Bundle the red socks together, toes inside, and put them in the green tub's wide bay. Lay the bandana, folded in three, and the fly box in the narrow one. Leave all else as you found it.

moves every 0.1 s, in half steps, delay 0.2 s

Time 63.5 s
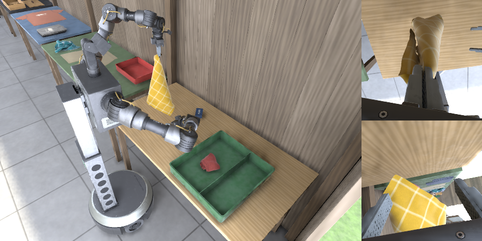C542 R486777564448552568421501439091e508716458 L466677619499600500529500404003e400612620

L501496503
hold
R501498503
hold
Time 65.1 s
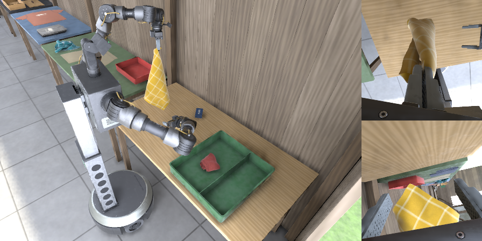C542 R482778567450547573418500443091e506720458 L466668619500600500525500403003e399610611

hold
hold
hold
hold
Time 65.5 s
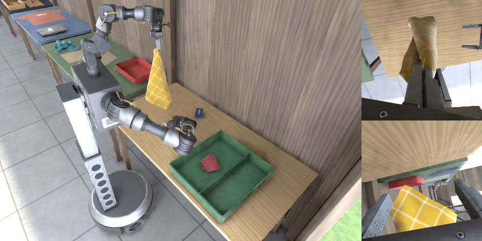C542 R482778567450547573418500443091e506720458 L466668619500600500525500403003e399610611

hold
hold
hold
hold
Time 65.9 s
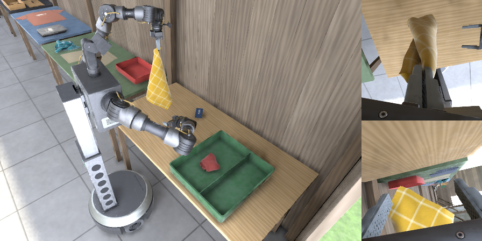C542 R482778567450547573418500443091e506720458 L466668619500600500525500403003e399610611

hold
hold
hold
hold
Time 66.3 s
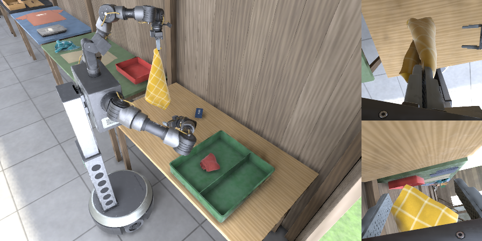C542 R482778567450547573418500443091e506720458 L466668619500600500525500403003e399610611

hold
hold
hold
hold
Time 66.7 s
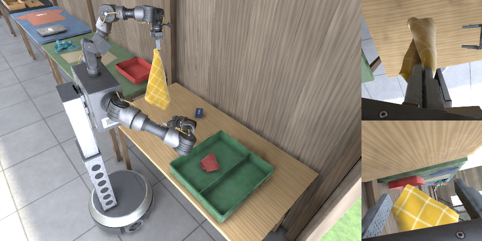C542 R482778567450547573418500443091e506720458 L466668619500600500525500403003e399610611

hold
hold
hold
hold
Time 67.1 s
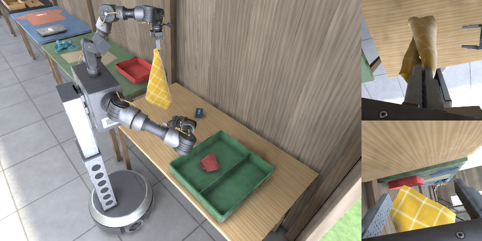C542 R482778567450547573418500443091e506720458 L466668619500600500525500403003e399610611

hold
hold
hold
hold
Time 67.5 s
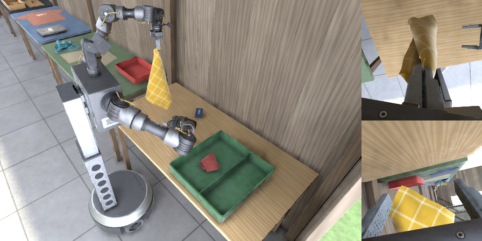C542 R482778567450547573418500443091e506720458 L466668619500600500525500403003e399610611

hold
hold
hold
hold
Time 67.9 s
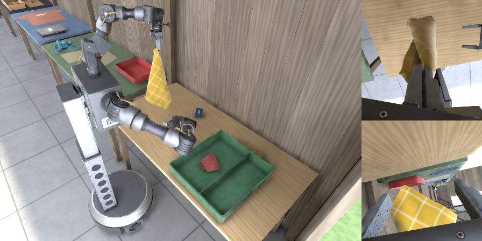C542 R482778567450547573418500443091e506720458 L466668619500600500525500403003e399610611

hold
hold
hold
hold
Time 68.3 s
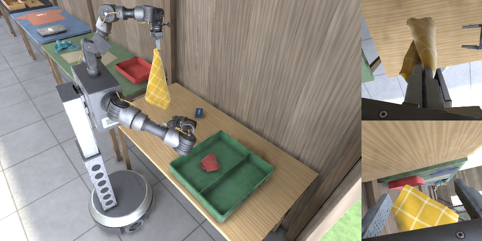C542 R482778567450547573418500443091e506720458 L466668619500600500525500403003e399610611

hold
hold
hold
hold
hold
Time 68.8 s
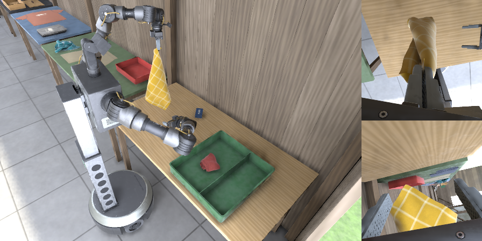C542 R482778567450547573418500443091e506720458 L466668619500600500525500403003e399610611

hold
hold
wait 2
R497498508500496500500 L500498500500514500500
R496496517502494501500 L500498500500528500500
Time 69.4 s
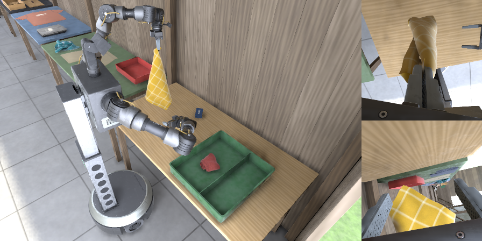C542 R482778567450547573418500443091e506720458 L466668619500600500525500403003e399610611

R498496522502492501500 L499498502500534500500
R498496522502492501500 L499498502500534500500
R498498522502490501500 L497496501500536500500
R498498522502490501500 L498496499500536500500
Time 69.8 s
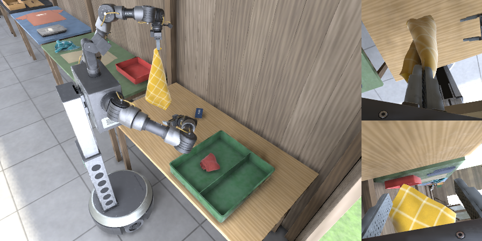C542 R482777571446546571421500439091e508721463 L466668619500600500505500400003e398609611

R499498521502492501500 L498496499500534500500
R499496521502492501500 L500498500500534500500
R498496522501492503500 L500498500498534499500
R498498522502492501500 L500498500498534499500
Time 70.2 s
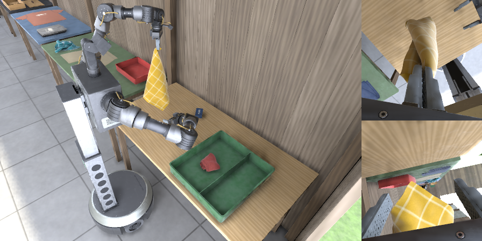C542 R482777574442545568424500435091e509721467 L466668619500600501484501401003e396608610

R496498521502492501500 L499498502500534500500
R498498522502490501500 L499496502500534500500
R499496521502490501500 L500496500500536500500
R499496521502492501500 L501496498500536500500e499500502
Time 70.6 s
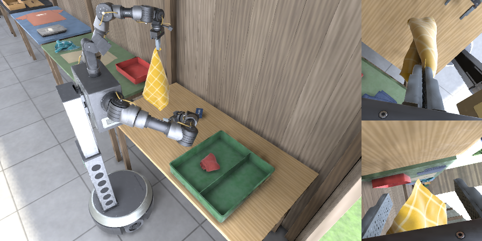C542 R481777579437543565428500430091e510722474 L466668619500600500461500408003e395607610

R499496521502492501500 L500498500500534500500
R498498522501492503500 L500498500500534500500
R498498522502492501500 L499498502500534500500e501502503
R497498519502492501500 L498498499500532500500
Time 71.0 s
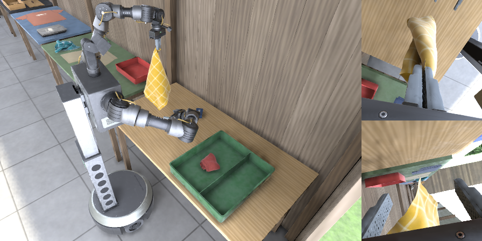C542 R481777583433542561433500426091e511721481 L466668619500600500440500420003e395607610

R499496513 L498498499500520500500
hold
L500496500500502500500
hold
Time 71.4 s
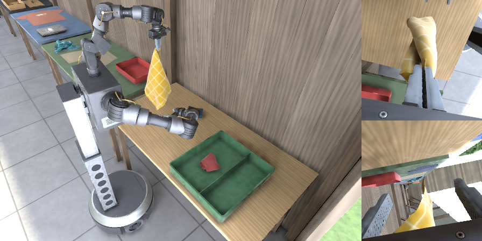C542 R481777586430541559436500423091e511721487 L466668619500600500426500432003e394607610

hold
hold
hold
hold
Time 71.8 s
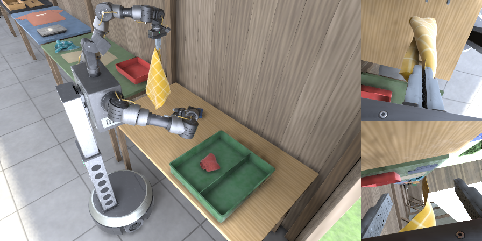C542 R481777586430541559436500423091e511721487 L466667619500600500426500433003e394607610

L498498499
hold
hold
hold
